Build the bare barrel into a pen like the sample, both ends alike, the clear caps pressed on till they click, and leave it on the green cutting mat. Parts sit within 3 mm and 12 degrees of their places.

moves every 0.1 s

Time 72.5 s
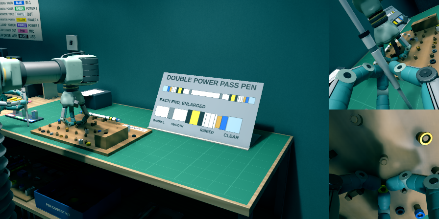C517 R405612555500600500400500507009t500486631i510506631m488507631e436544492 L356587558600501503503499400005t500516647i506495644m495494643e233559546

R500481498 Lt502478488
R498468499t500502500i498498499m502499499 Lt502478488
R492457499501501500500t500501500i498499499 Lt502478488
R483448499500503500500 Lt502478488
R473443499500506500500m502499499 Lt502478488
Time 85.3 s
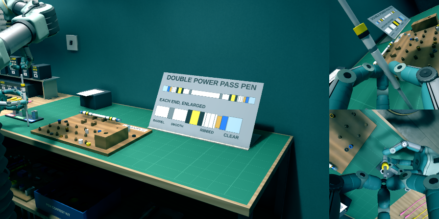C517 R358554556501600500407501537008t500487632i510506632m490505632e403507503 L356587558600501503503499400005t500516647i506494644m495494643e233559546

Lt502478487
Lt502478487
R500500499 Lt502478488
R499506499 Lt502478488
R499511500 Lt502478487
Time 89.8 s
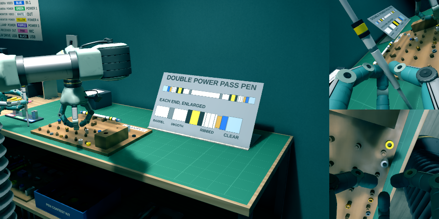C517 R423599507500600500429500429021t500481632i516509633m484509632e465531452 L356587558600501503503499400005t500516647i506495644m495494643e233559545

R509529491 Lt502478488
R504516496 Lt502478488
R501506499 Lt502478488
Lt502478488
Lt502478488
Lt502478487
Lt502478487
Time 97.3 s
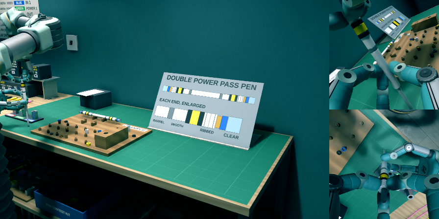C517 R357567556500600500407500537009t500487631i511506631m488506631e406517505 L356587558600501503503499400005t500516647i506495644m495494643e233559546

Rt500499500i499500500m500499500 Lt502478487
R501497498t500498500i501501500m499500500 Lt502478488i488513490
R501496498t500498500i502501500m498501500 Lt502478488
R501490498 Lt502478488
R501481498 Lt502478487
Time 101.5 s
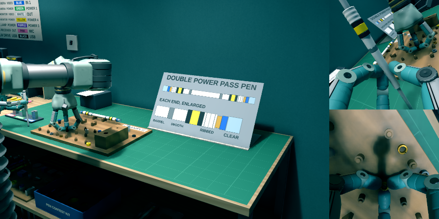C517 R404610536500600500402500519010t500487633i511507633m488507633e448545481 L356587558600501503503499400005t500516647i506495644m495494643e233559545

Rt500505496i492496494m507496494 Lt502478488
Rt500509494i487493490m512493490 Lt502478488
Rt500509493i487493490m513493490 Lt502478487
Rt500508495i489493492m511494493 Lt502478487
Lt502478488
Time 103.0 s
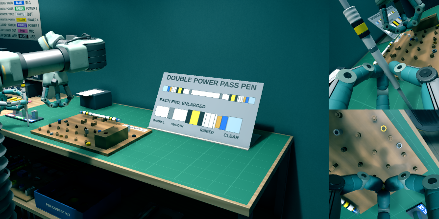C517 R395586539500600501402500522005t500489631i509505631m491505631e443531486 L356587558600501503503499400005t500516647i506495644m495494643e233559545

R463444515500505500500m505497497 Lt502478487
R463444515500505500500 Lt502478488
R463444515500505501500i495497497 Lt502478488
R461447516500505501500 Lt502478488
R456452518500505501500 Lt502478488
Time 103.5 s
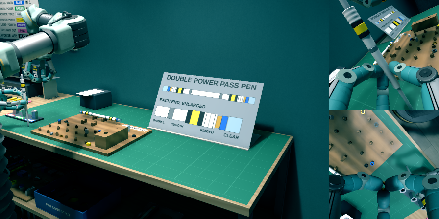C517 R379563546500600500404500529005t500489631i509505631m490505631e429515494 L356587558600501503503499400005t500516647i506495644m495494643e233559546

R452462520500505500500 Lt502478488
R449474521500505500500 Lt502478488
R453486520501505500500 Lt502478488
R459495516501504500500 Lt502478488
R471499511501504500500 Lt502478488
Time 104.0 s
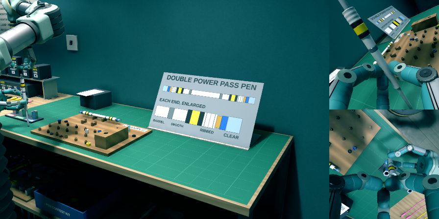C517 R360555555500600500407500536005t500489631i509505631m490505631e408508502 L356587558600501503503499400005t500516647i506495644m495494643e233559546

R484500506 Lt502478488
Lt502478488
Lt502478488
Rm505498497 Lt502478488
Lt502478488
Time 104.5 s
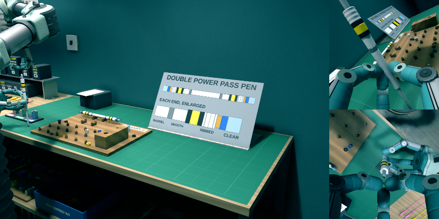C517 R357555556500600500407500537005t500489631i509505631m490505631e403508504 L356587558600501503503499400005t500516647i506495644m495494643e233559546

R500500498 Lt502478488
R500506498 Lt502478488
R500511497 Lt502478488
R500513498 Lt502478488
R500510498 Lt502478488
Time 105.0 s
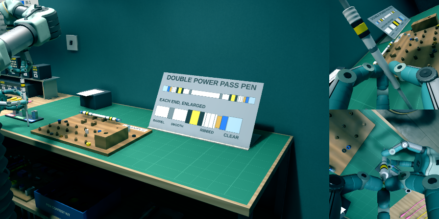C517 R357559556500600500407500537005t500489631i509505631m490505631e404510504 L356587558600501503503499400005t500516647i506495644m495494643e233559546

R500508499 Lt502478488
R500507499 Lt502478488
R500511499 Lt502478488
R500514499 Lt502478488
R500512499 Lt502478488
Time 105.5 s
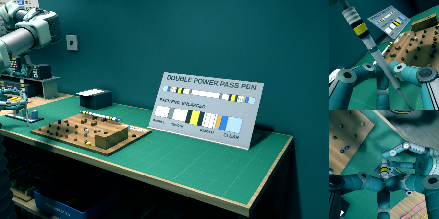C517 R357562556500600501407500538005t500489630i509505630m490505630e405512505 L356587558600501503503499400005t500516647i506495644m495494643e233559546

R500511499t500506496i494496496m506498497 Lt502478488i488512491
Rt500507497i489494493m511495494 Lt502478488
Rt500509496i487493491m513493492 Lt502478488
Rt500509495i486492490m514492490 Lt502478488
Rt500510495i486492490 Lt502478488
R501507499t500505498i492496496m508496496 Lt502478488
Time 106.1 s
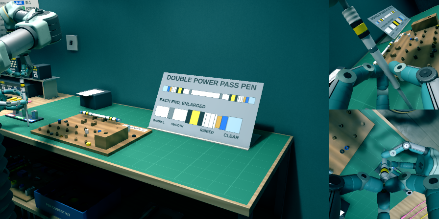C517 R357562556500600501407500538005t500489629i509505629m490505629e405513505 L356587558600501503503499400005t500516647i506494644m495494643e233559546

R501502499t500500501i499500500m501500500 Lt502478488
R501500499t500498500i501501500m499501500 Lt502478488
Rt500498500i502501500m499501500 Lt502478488i488513490
Lt502478488
Lt502478488
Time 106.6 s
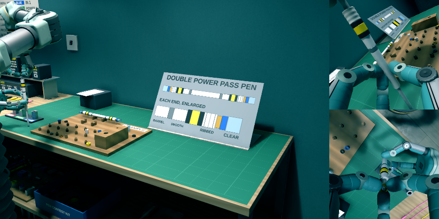C517 R357562556500600500407500538009t500487629i511506629m489506629e405513505 L356587558600501503503499400005t500516647i506495644m495494643e233559546

Lt502478488
Lt502478488
Lt502478488
Lt502478488
Lt502478488
Ri499500500 Lt502478488
R500499498t500497501i501501501m498501501 Lt502478488
R500498498 Lt502478488
R500497498i502501501m497502501 Lt502478488
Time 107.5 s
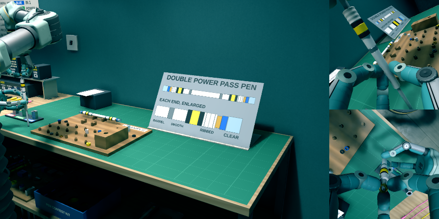C517 R357562556500600500407500537012t500485630i512507630m488506629e405513505 L356587558600501503503499400005t500516647i506495644m495494643e233559546

R501496499t500499500i501500500m499501500 Lt502478488
R501495499t500499500i502501500m499501500 Lt502478488
Rt500498502i502501502m498501502 Lt502478488
Rt500498502i503502502m498502502 Lt502478488
Rt500498502m498502502 Lt502478488
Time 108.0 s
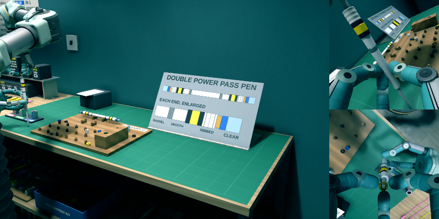C517 R357561556500600500407500537019t500482632i515509631m485509631e405512504 L356587558600501503503499400005t500516647i506495644m495494643e233559546

Ri502501501 Lt502478488
Rt500499501m499501501 Lt502478488
Lt502478488
Ri501500501m499500501 Lt502478488
Lt502478488
R500500498 Lt502478488
R500502498 Lt502478488
R500504498 Lt502478488
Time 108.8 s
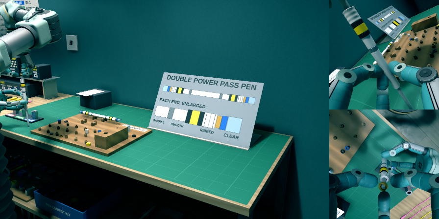C517 R357561556500600500407500537021t500481633i516509633m484509633e405512504 L356587558600501503503499400005t500516647i506495644m495494643e233559546

R500505499 Lt502478488
R500505499 Lt502478488
R499503499 Lt502478488
Lt502478488
R498498499 Lt502478488
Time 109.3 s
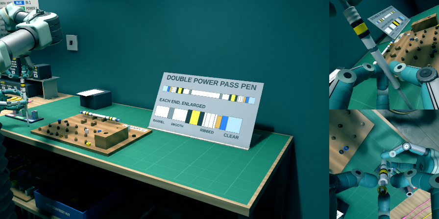C517 R357563556500600500407500537021t500481633i516509633m484509633e405513505 L356587558600501503503499400005t500516647i506495644m495494643e233559546

R498497499 Lt502478488
R498496500 Lt502478488m508513492
Lt502478488
R499496500 Lt502478488i487513490
R499497499 Lt502478488
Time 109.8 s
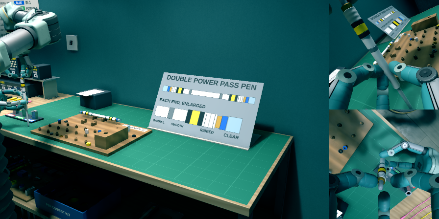C517 R356563556500600500407500537021t500481633i516509633m484509633e404513505 L356587558600501503503499400005t500516647i506495644m495494643e233559546

Lt502478488
Lt502478488
Lt502478488
Lt502478488
Lt502478488
Lt502478488
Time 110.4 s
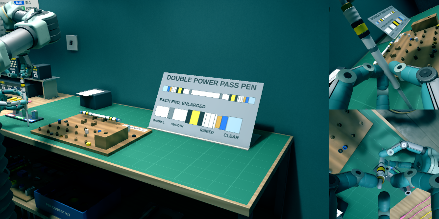C517 R356562556500600500407500537021t500481633i516509633m484509633e404513505 L356587558600501503503499400005t500516647i506495644m495494643e233559546

Lt502478488
Ri499500500m501500500 Lt502478488
R502496498t500503499i496498498m503498498 Lt502478488
R504492497t500501500i499500500m501500500 Lt502478488
R505485497500498500500t500502499i497498498m503498498 Lt502478488
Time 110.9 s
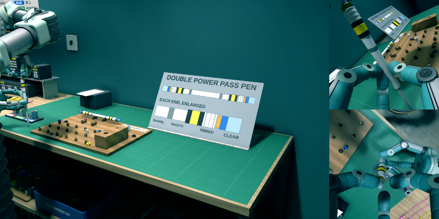C517 R356562556500600500407500537017t500483632i514508632m485508632e404512505 L356587558600501503503499400005t500516647i506495644m495494643e233559546

R508479498500496500500t500500501i501501501m499500501 Lt502478488
R522477500500495500500 Lt502478488
R539482500500494500500i501501501m499501501 Lt502478488
R552498501500494500500 Lt502478488
R555516502500494500500 Lt502478488
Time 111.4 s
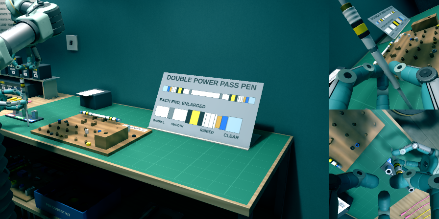C517 R366555557500600501405500531018t500483633i515509632m485509632e410507501 L356587558600501503503499400005t500516647i506495644m495494643e233559546

R546536502500493500500e532529495 Lt502478488
R536549502500493500500 Lt502478487
R527557501500493500500 Lt502478487
R523560500500494500500 Lt502478487
R521561500500494500500 Lt502478488
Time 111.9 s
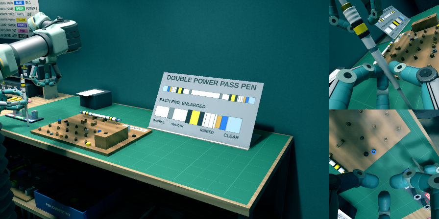C517 R382574558500600500402500522018t500483633i515509632m485509632e422521500 L356587558600501503503499400005t500516647i506495644m495494643e233559545

R520561500500494499500 Lt502478488
R518561500500494500500 Lt502478488
R514559500501495500500 Lt502478488
R510550499501496500500 Lt502478488m508512492
R505538499 Lt502478488
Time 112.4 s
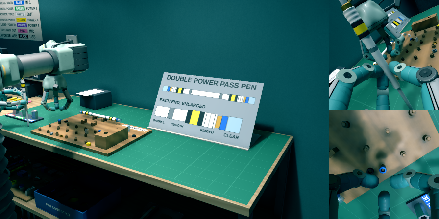C517 R388599558500600500401500514018t500483633i515509632m485509632e426537499 L356587558600501503503499400005t500516647i506495644m495494643e233559545

R503522499 Lt502478488
Lt502478488
Lt502478488
Lt502478488
Lt502478488
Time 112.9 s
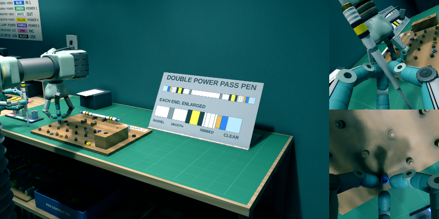C517 R389605559500600501401500513018t500483633i515509632m485509632e426540498 L356587558600501503503499400005t500516647i506495644m495494643e233559545

Lt502478488
R500501499 Lt502478488
R499506500 Lt502478488
R498511500 Lt502478488
R498513500 Lt502478488
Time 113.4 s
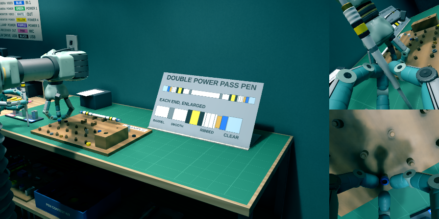C517 R389607559500600501401500513018t500483633i515509632m485509632e426542499 L356587558600501503503499400005t500516647i506495644m495494643e233559545

R499510499 Lt502478488
R500506499 Lt502478488
Lt502478488
Lt502478488
Lt502478488
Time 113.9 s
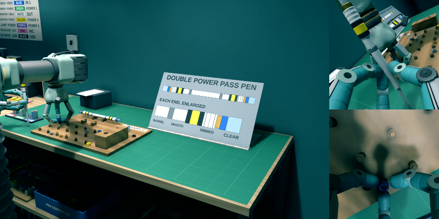C517 R389610559500600501401500513018t500483633i515509632m485509632e426544499 L356587558600501503503499400005t500516647i506495644m495494643e233559545

Lt502478488
Rt500505499i497498500m503498500 Lt502478488
Ri496497500m504497500 Lt502478488
Rt500505500 Lt502478488
Rt500501500i498499499m502499499 Lt502478488
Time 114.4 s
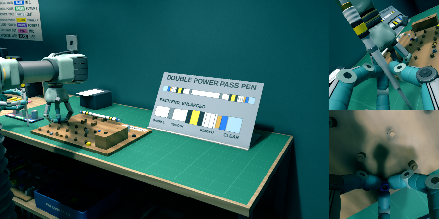C517 R389610559500600501401500513011t500487633i512507633m488507633e426544499 L356587558600501503503499400005t500516647i506495644m495494643e233559545

Rt500504497i493496495m506496495 Lt502478488
Rt500508493i489493490m511494490 Lt502478488
Ri489494492m510494492 Lt502478488
Rt500507495i491495493m509495494 Lt502478488
Lt502478488
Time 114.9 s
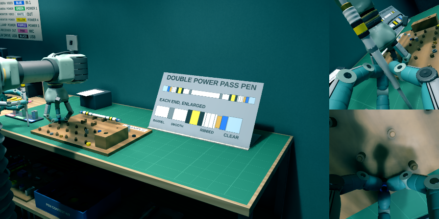C517 R389610559500600501401500513008t500488631i510507631m489506630e426544499 L356587558600501503503499400005t500516647i506495644m495494643e233559545

Rt500507495i491494493 Lt502478488
Lt502478488
Lt502478488
R500497499 Lt502478488
R500496499 Lt502478488
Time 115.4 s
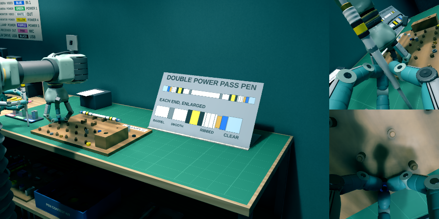C517 R389610559500600501401500513008t500488631i510507631m489506631e426544499 L356587558600501503503499400005t500516647i506495644m495494643e233559545

R500493499 Lt502478488
R500489498i492493494 Lt502478488
R500483498 Lt502478488
R500473498 Lt502478488
R499463499500501500500 Lt502478488
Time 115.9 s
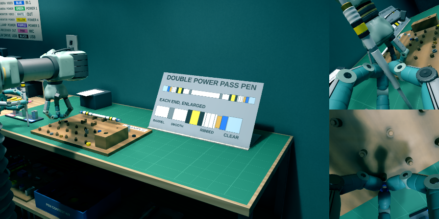C517 R388605559500600501401500513008t500488631i511506631m490507631e426540499 L356587558600501503503499400005t500516647i506495644m495494643e233559545

R494450498500502500500 Lt502478488
R488442497500504500500 Lt502478488
R483436497500506500500 Lt502478488
R481434497499507500500 Lt502478488
R480434497500507500500i491496494m507493494 Lt502478488
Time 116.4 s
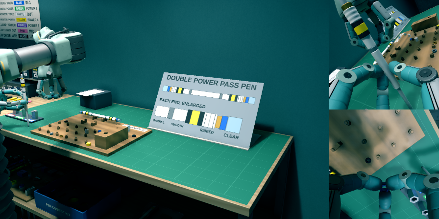C517 R384582558500600501402500519008t500488631i511505631m490507631e423525499 L356587558600501503503499400005t500516647i506495644m495494643e233559545

R478435496500508500500 Lt502478488
R473438495500508500500 Lt502478488
R466444495500508501500 Lt502478488
R457458495500507501500 Lt502478488
R452473494500507500500 Lt502478488
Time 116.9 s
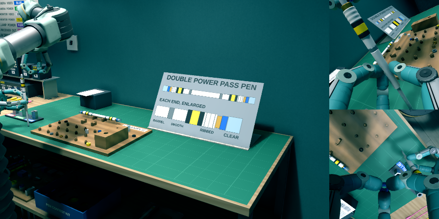C517 R372558557500600501405500530008t500488631i511506631m489506631e413509501 L356587558600501503503499400005t500516647i506495644m495494643e233559545

R454487495500507500500 Lt502478488
R461495495500506500500e473503510 Lt502478488
R476499497500504501500 Lt502478488
R488500497 Lt502478488
Lt502478488
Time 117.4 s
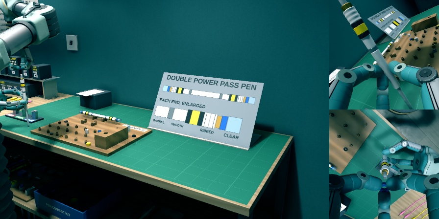C517 R357555556500600500407500537008t500488631i510506631m489506631e404509504 L356587558600501503503499400005t500516647i506495644m495494643e233559546

R500499498 Lt502478488
Lt502478488
Lt502478488m508512493
R501500499 Lt502478488
R501503499 Lt502478488
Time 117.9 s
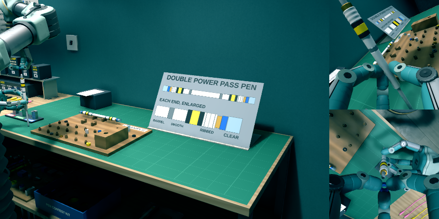C517 R357555556500600500407499537008t500488631i510506631m489506631e404509504 L356587558600501503503499400005t500516647i506495644m495494643e233559546

R502507499 Lt502478487i487513489
R502511499 Lt502478487
R502511499 Lt502478487
R501510499m507493494 Lt502478488
R500507499 Lt502478488i488513490
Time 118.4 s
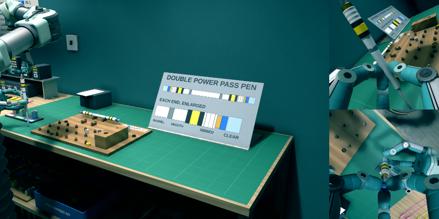C517 R358559556500600500407500537008t500488631i510506631m489506631e405512504 L356587558600501503503499400005t500516647i506495644m495494643e233559546

R500506499 Lt502478488
R500507499 Lt502478488
R500510499 Lt502478488
R501510499t500505497i496495497m506498497 Lt502478488
Lt502478488
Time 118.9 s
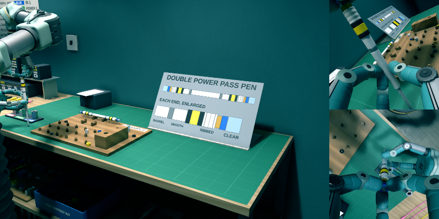C517 R357563556500600500407499537008t500488631i510507631m488504631e405514505 L356587558600501503503499400005t500516647i506495644m495494643e233559546

Rm506499497 Lt502478488
Lt502478488
R500499498 Lt502478488
Lt502478488
Rt500503498i496496497m504498498 Lt502478488
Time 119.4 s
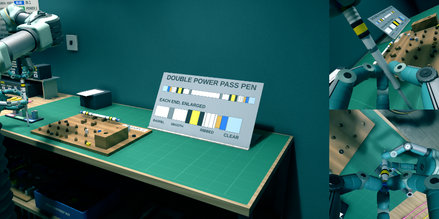C517 R357564556500600500407500537008t500488631i511507631m489505631e406515505 L356587558600501503503499400005t500516647i506495644m495494643e233559546

Rt500501499i499499499m501499499 Lt502478488
R501498499t500499500i501500500m499500500 Lt502478488
R501497499t500498500i502501500m498501500 Lt502478487
R501494498t500497500i503502500m497502500 Lt502478488
R500485498500495499500t500497500m497502500 Lt502478488
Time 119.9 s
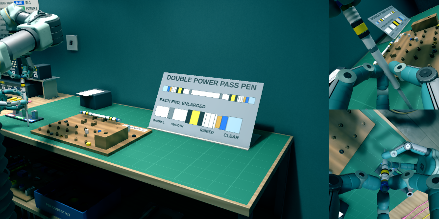C517 R358563556500600500407499537013t500486631i513508632m487506632e406514505 L356587558600501503503499400005t500516647i506495644m495494643e233559546

R503475496500490499500t500497500i502501500 Lt502478488
R520471493500485500500t500497500i502501500m498502500 Lt502478488
R540475489500483500500t500498501m499502501 Lt502478488
R559487486500481500500i501500501 Lt502478488
R567499484500481500500t500499501i501500501 Lt502478488
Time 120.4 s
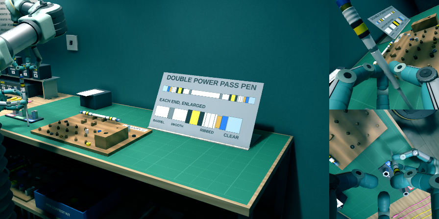C517 R367555554500600501402500518020t500482632i516509632m484509632e413507500 L356587558600501503503499400005t500516647i506495644m495494643e233559546

R568512484500481500500 Lt502478488
R567521485500481500500 Lt502478487m508513492
R565526485499480500500 Lt502478487i487513489
R565528485500480500500 Lt502478487
R565529485500481500500 Lt502478488i487513490
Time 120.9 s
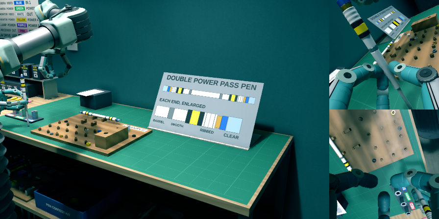C517 R395563548500600501400500490021t500481632i516509633m484509632e434511489 L356587558600501503503499400005t500516647i506495644m495494643e233559546

R565530485500481499500 Lt502478488i488513490
R565530485500481499500 Lt502478488
R565530485500481499500 Lt502478488
R565530485500481500500 Lt502478488
R565530485500481500500 Lt502478488
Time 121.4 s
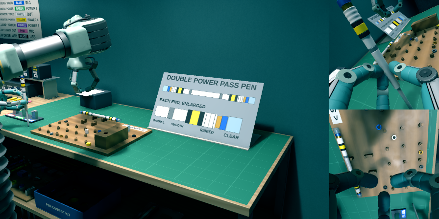C517 R422575543500600501407500464021t500481632i516509633m484509632e449518477 L356587558600501503503499400005t500516647i506495644m495494643e233559545

R565530486500480500500 Lt502478488
R565530486500480499500 Lt502478488i487513490
R564531486500480499500 Lt502478488
R562533485500481499500 Lt502478488
R557537487500482500500 Lt502478487
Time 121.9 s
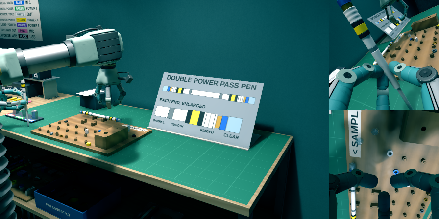C517 R449589538500600500421500439021t500481632i516509633m484509632e457525467 L356587558600501503503499400005t500516647i506495644m495494643e233559545

R550542488500484500500 Lt502478487i487513489
R535541492500489499500 Lt502478487
R521535494 Lt502478487
R509522497 Lt502478488i488513490
Lt502478488
